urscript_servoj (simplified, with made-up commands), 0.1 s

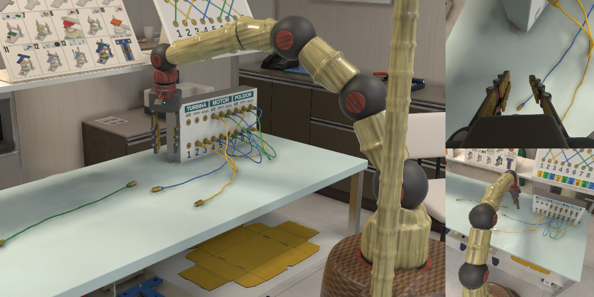R joints -8 28 17 63 -6 67 65, 757 71 922, 10 -9 -99, -82 -57 -3, 44. Torso joints 26. Base. Camera -499 1280 1467, 62 -73 -30, -76 -65 0
servoj([-0.1352, 0.4858, 0.2946, 1.0911, -0.1100, 1.1747, 1.1349])
rq_move(170)
set_torso([0.026])
set_base([0.000, 0.000, 0.0000])

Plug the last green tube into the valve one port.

servoj([-0.1984, 0.5391, 0.2909, 1.0510, -0.1116, 1.1852, 1.3739])
